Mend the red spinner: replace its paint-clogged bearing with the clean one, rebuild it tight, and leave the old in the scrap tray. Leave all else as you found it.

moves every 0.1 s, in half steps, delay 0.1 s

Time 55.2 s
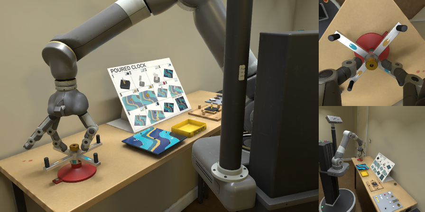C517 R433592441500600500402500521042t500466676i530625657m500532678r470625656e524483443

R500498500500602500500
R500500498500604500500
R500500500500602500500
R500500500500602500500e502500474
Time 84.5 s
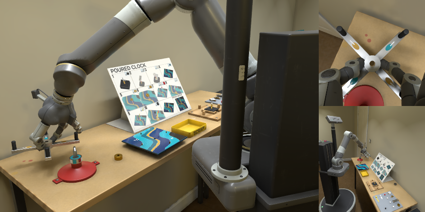C517 R405599458454587520540500592030t500473675i530624657m500526678r470624657e518486445

R502546500500502500500
R502534500
R500526498
R502518500
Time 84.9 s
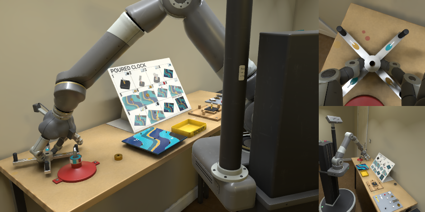C517 R404609458455587521542500591030t500473675i530624657m500526678r470624657e514489443

R502508500
hold
hold
Rt500508497m500485495r500501499
Rt500499500i500501500m500499500r500499500
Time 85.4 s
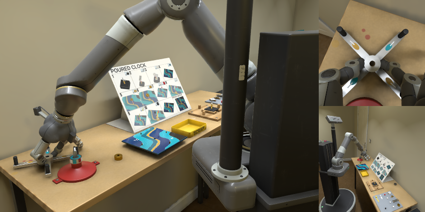C517 R404610458454586521542500591030t500473675i530624657m500526678r470624657e514490443

Rt500498500m500501500r500500501
Rt500498500m500503500
Rt500496500m500503500r500501500
Rt500491500m500507500
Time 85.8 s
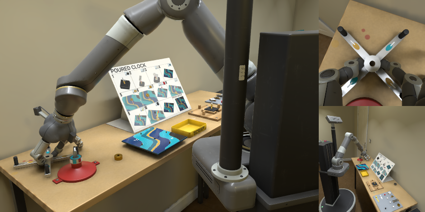C517 R404610458454586521542500591034t500471675i530624657m500529678r470624657e514490443

Rt500490501m500508500
Rt500490501m500508500
R502496500t500492501m500506500
R502482500t500493501e509492513
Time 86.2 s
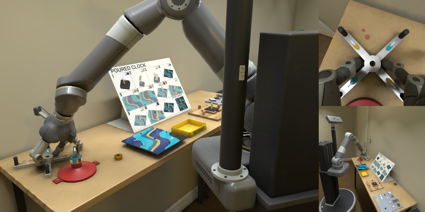C517 R404610458454586521542500591051t500463676i530625657m500537678r470624657e514489443

R504460498500498500500t500499500m500499500
R512440495500496500500t500502500m500497500r500500499
R525428486500490500500t500503500
R537422478500484500500t500503500r500501499
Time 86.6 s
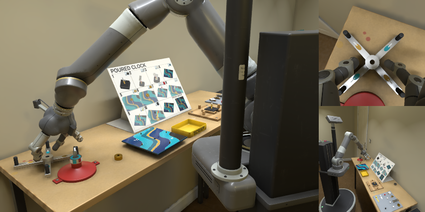C517 R406600457454586520539500592054t500460676i530625657m500537678r470623658e522484445

R552430475500480502500
R570452465500474502500
R583474455500468504500
R585490455500468504500
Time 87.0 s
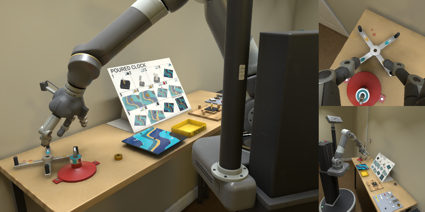C517 R419587449449585511522500598051t500462676i530625657m500536678r470625657e541475446

R575500461500472502500
R554502471500478502500
R533502482500486500500
R514502493
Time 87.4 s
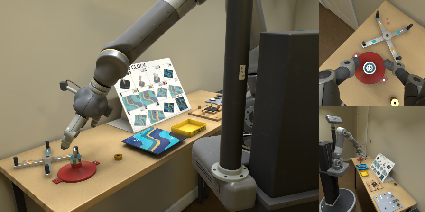C517 R434586442445584502503500600051t500462676i530625657m500536678r470625657e553472443

R502502498498498500500
hold
R500500500500500500500
hold
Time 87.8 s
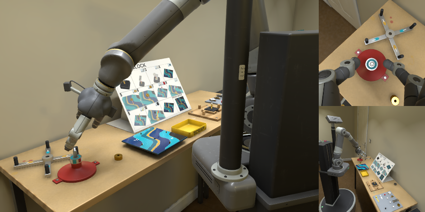C517 R435587441445584501501500600051t500462676i530625657m500536678r470625657e553471444

hold
R500512500t500502500m500498500
R500526500t500507499i500497503m500490498r500496503
R500540500t500503499i500499500m500496499r500499501
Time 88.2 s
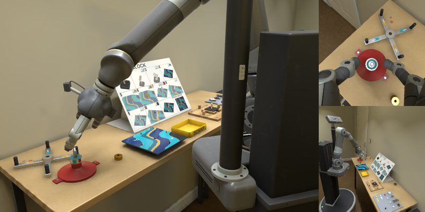C517 R435588441445584501501500600049t500463676i530625657m500535678r470625657e551472444

R500546500t500499500i500500499m500501501r500501499
R502542500t500498500i500502498m500504501
R500534502i500503497
R500530502i500503497
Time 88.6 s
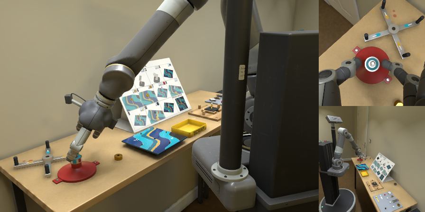C517 R435598441445584501501500600045t500464676i530621660m500533678r470624657e545474445

R502526500i500505496
R502514498i500503497
hold
Ri500505496
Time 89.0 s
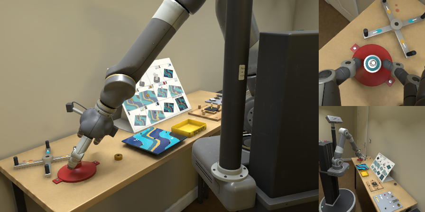C517 R435602441445584501501500600046t500464676i530621661m500534678r470625657e542474444

Ri500505496
R500500500t500504500m500496500
Rm500495500
Rt500504500
